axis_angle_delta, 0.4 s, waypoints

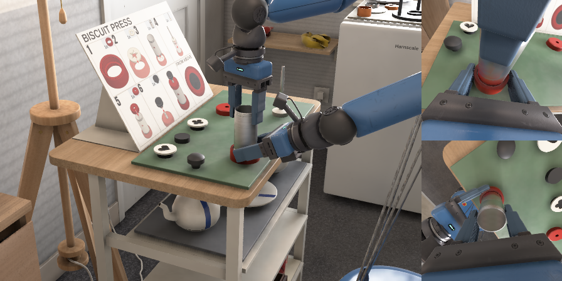R 472 159 116, 0 0 -100, 88 -47 0, 51. L 464 162 35, 85 -27 -45, -30 -95 0, 66. Base. Camera 273 1286 579, 22 -88 -42, -97 -24 0

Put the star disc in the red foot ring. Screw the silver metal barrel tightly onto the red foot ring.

right position: 0.0 -0.1 0.0; rotation: 0.00 0.00 -1.00 6.0; gripper: 6.4
left position: 0.0 0.0 0.0; rotation: -0.94 0.09 0.32 0.3; gripper: 5.7
base: 0.0 0.0 0.0
